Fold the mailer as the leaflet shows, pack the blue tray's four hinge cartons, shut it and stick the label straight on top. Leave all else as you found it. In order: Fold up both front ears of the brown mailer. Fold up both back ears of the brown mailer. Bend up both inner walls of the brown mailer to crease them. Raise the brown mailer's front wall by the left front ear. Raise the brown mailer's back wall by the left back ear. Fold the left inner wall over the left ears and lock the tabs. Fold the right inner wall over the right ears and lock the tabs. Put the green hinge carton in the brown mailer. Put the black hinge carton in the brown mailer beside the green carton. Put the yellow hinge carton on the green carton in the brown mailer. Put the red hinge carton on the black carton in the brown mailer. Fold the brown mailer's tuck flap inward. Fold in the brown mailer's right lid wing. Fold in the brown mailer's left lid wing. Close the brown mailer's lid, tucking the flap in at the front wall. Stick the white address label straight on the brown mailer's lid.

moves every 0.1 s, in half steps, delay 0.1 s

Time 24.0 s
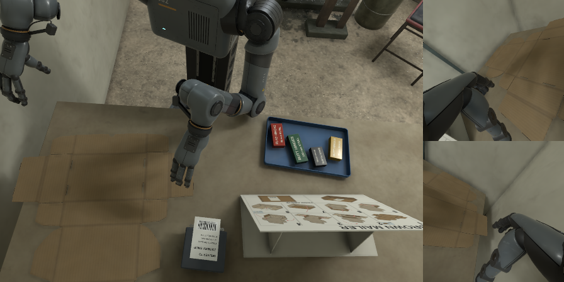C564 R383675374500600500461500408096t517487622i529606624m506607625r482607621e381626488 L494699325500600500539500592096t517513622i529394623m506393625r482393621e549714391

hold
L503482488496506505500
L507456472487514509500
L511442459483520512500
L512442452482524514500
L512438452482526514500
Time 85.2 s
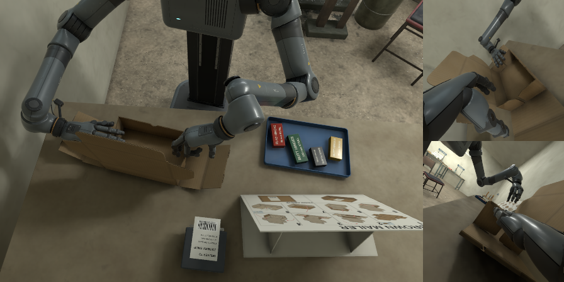C564 R420729356547588494586453481029t558603574i533644595m506653601r478645596e393685444 L501690331489596475599510493076t517500624i528408625m506405625r487460567e587689390

Ri499490509 L540500495509496504500t500490500i499511500m500512500
Ri499489510r500497504 L582500491515490510500t500489500i499512500m500512500
L602500491518488513500t500489500i499512500m500512500
Ri499489510r501495506 L602504491518486513500t500491500i499512500m500512500
L600512490520486514500t500491500i500505500m500505500
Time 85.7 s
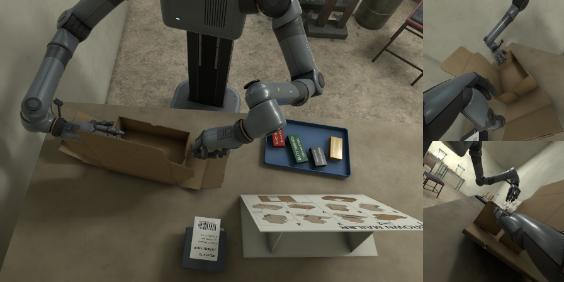C564 R420729356547588493586452482027t558603574i533640598m506653601r478646595e393685444 L518690331483597484598517501040t517482624i526426625m506426625r487460567e597691398

L595526492518488513500t500496500i500505500m500505500
Ri499491509 L582550495515490514500t500494499i500504499m500504499r500500499e516522550
Rr500497503 L563572495511492514500t500499500i500502500m500502500r500499500
Ri499492508 L530590497507496512500t500496499i500502499m500502499r500499500
Rr501496503 L507596499503498508500t501489498i500505499m500505499r500500498
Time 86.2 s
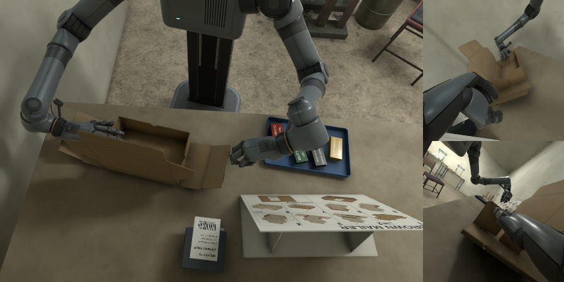C564 R420730356547588493586452481027t558603574i533640598m506653601r478645597e393685444 L539702330470595495594530513026t517475623i525433624m506433624r487460566e601697411

Rr501495505 L493588501499500506500t500498500i500501500m500501500r500501500
Ri499492509 L488572503499500506500t500495499i500502500m500502500r500500499
Rr501494505 L466538510498498504500t499505501i500496501m500497501r500500502
Rr501494506 L440506518499496502500t499506501i500496501m500496501r500500501
Ri499493508 L431486523500496500500
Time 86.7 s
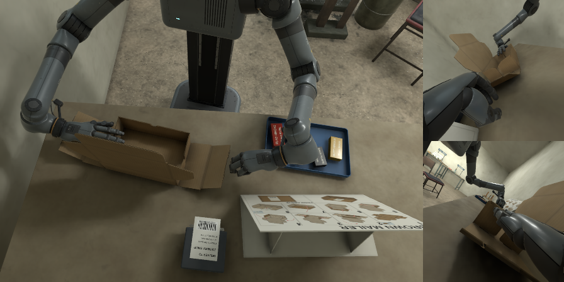C564 R420730356547588494586453481028t558603574i533642597m506653601r478641599e393685444 L534719331464593495592536514020t517471623i525434624m506435624r487460566e597703417

Rr500498503 L435484524501496503500i500497500m500496500
Rr500497504 L439486522t500503500i500497500m500496500
Ri499493508 L440484518498500504500t500501500i500499500
L442476514496508513500t500502500i500498500m500496500
Ri499493508 L446470512497516525500t500502500i500498500m500496500
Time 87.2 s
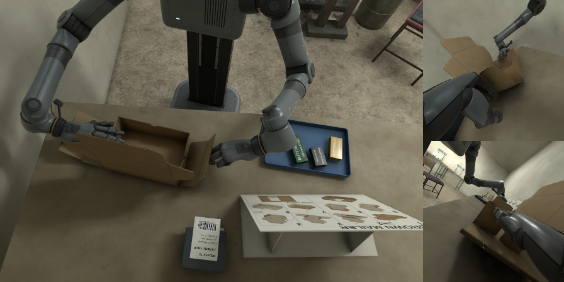C564 R420730356547588494586453481029t558603574i534644595m506653601r478642599e393685444 L518715337461592494591539515031t516476624i526430625m506429625r487460567e593705418

Rr500497504 L450472507497520530500t500504500i500496500m500494500
L453480506498522528500t500502500i500497500m500496500
Ri499492509r500498503 L451488505493522523500t500504500i500495500m500494500
Rr500498503 L448496502490520522500
Ri499492509r500498503 L449502500488516516500t500505500i501491500m500497500
